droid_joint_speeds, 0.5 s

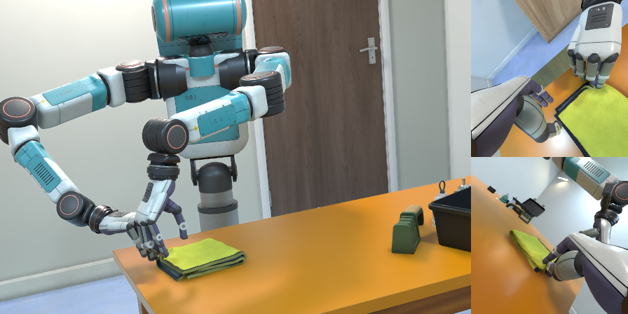R joints 84 58 -117 98 -146 -23 -146, 526 -131 25, 27 51 -82, 38 72 57, 0, tips 13 57 118, 23 60 122, 5 43 120, -12 48 120, -28 50 106. L joints 91 -4 -94 44 89 -71 -20, 631 -86 80, -10 41 -90, -37 83 42, 40, tips 15 -20 122, 21 -75 123, 4 -75 123, -13 -75 119, -27 -77 107. Torso joints 315. Camera 1951 49 507, -98 1 -20, 3 99 -10

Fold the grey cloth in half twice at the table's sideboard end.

[0.09, 0.06, 0.02, 0.18, 0.00, 0.14, 0.03, 1.00, 0.000, 0.000, 0.000, 0.000, 0.000, 0.000, 0.000, 0.000, 0.000, 0.000, 0.000, 0.000, 0.000, 0.000, 0.000, 0.00, 0.00, 0.00, 0.00, 0.00, 0.00, 0.00, 0.57, 0.000, 0.000, 0.000, 0.000, 0.000, 0.000, 0.000, 0.000, 0.000, 0.000, 0.000, 0.000, 0.000, 0.000, 0.000, 0.000]
